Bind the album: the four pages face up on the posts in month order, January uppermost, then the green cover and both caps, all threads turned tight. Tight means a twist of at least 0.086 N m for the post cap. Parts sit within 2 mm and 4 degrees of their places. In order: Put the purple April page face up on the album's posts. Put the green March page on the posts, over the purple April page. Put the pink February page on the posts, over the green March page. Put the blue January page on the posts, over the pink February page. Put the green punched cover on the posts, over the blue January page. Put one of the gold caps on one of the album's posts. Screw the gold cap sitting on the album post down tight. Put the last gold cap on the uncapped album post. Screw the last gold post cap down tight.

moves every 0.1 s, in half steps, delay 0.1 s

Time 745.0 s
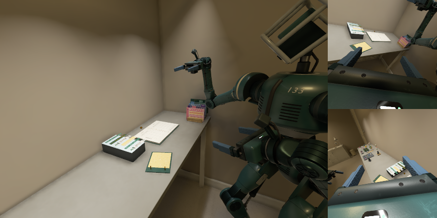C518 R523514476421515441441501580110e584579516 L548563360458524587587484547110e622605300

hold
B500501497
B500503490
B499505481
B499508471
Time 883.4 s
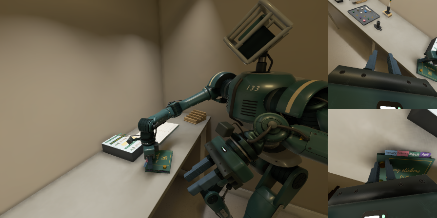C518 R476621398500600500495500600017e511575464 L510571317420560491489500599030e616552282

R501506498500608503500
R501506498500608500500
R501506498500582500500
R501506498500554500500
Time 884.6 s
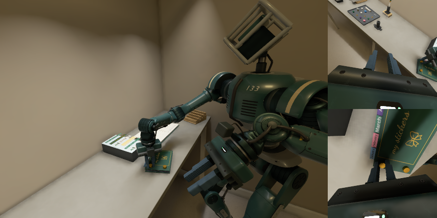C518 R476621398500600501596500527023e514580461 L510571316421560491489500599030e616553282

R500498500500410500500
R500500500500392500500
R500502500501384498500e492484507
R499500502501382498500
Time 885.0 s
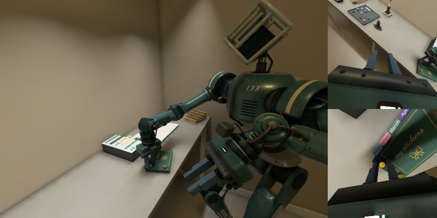C518 R476621398500600500559500581025e512577463 L510571317420560491489500599030e616552282

R500500500501382498500
R500500500498384499500
R500500500500384497500
R500500500501384498500
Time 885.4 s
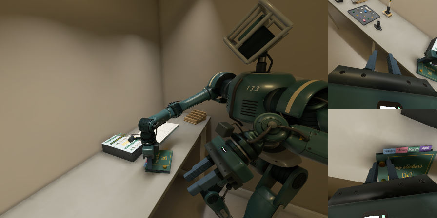C518 R476621398500600500477500597025e510572464 L510571317420560491489500599030e616552282

R500500500500384500500
R500500500498384499500
R499500502500382497500e496490502
R498500499501384498500
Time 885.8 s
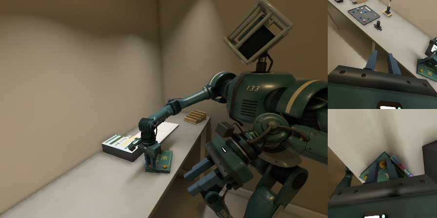C518 R476621398500600500411500546025e508569465 L510571317421560491489500599030e616552282

R501500498501384498500
R500500500501382498500
R499500502500384497500
R499500502500382497500
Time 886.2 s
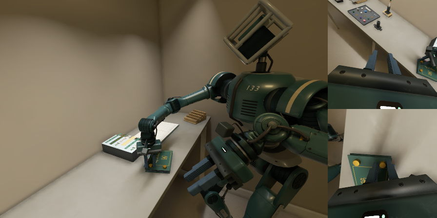C518 R476621398500600501407500463025e507566466 L510571317421560491489500599030e616552282

R500500500498384499500
R500500500498384499500
R502502501501384498500
R500500500501384498500
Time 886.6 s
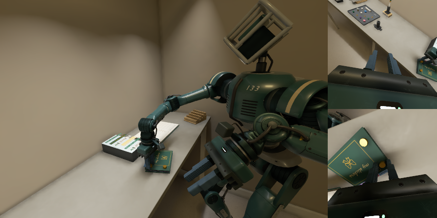C518 R476621398500600500467500405025e506563466 L510571317421560491489500599030e616552282

R500500500501384498500e498496499
R500500500501386498500
R500500500500398497500
R500500500498418499500
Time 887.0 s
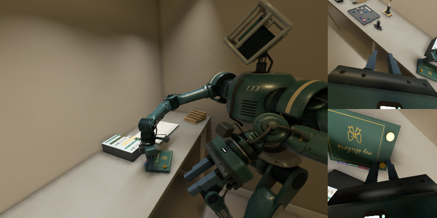C518 R476621398500600501549501413025e506562466 L510571317421560491489500599030e616553282

R500500500500452500500
R500500500500482500500
hold
hold
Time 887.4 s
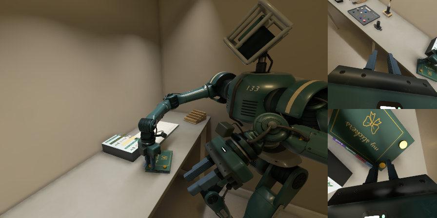C518 R476621398500600500573500431025e506561466 L510571316420560491489500599030e616553282

R500500500500516500475
R500500500500538500500
R500504500502570501500
R500508500500596503500
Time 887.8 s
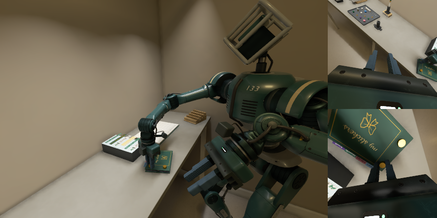C518 R476621398500600500558500419017e506562466 L510571317420560491489500599030e616553282

R500508500499608502500
R500508500500612500500
R500508500500612500500
R500508500500612500500
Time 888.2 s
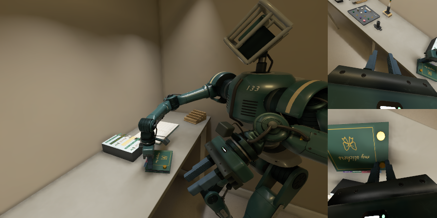C518 R476621398500600500483500401017e506563466 L510571317420560491489500599030e616553282

R500508500499612502500
R500508500500614503500e507522498
R500508500500612500500
R502508501500612500500
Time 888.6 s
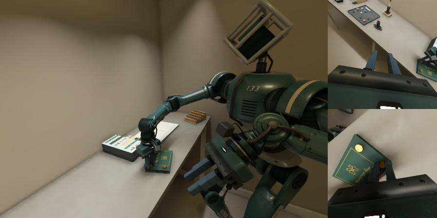C518 R476621398500600500416500446017e507567466 L510571317420560491489500599030e616553282

R502508501499612502500
R502508501500612500500
R502508501500612500500
R502506501502606501500
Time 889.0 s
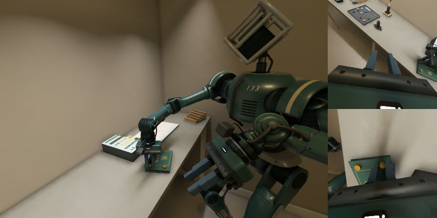C518 R476621398500600500403500524017e508569465 L510571317420560491489500599030e616553282

R502506501500582500500
R502506501500556500500
R502506501500540500500
R503506500500538500500
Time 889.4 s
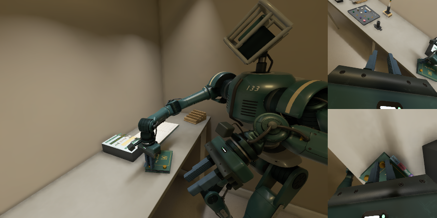C518 R475621398500600500430500571017e509571465 L510571316420560491489500599030e616553282

R503506500500538500500
R503506500501542498500
R503506500501566498500
R503506500500594500500e511522493
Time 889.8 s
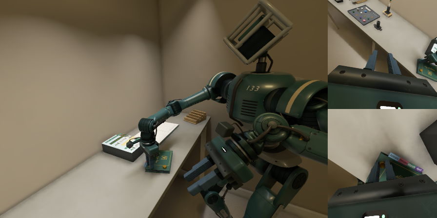C518 R475621398500600500455500589017e509572465 L510571317420560491489500599030e616553282

R503506500500610500500
R503506500500614500500
R501506498500614500500
R501506498500606500500
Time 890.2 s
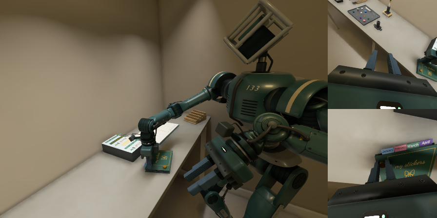C518 R476621398500600500532500595017e511576463 L510571317420560491489500599030e616552282

R501506498499580502500
R501506498499554502500
R501506498500542500500
R501506498500538500500
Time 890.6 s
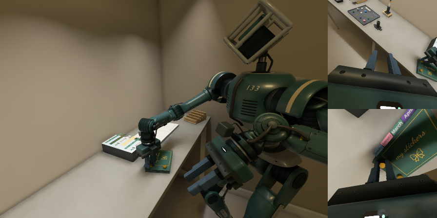C518 R476621398500600500579500562017e513578462 L510571317420560491489500599030e616552282

R501506498500536500500
R501504498500538500500
R501502498500546500500
R501498498500546500510
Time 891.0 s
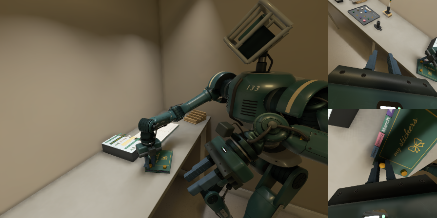C518 R476621398500600501591500540017e513580461 L510571317420560491489500599030e616552282

R501496498500504500508
R501496498500450500500e496496502
R500498500500410500500
R500500500500390497500
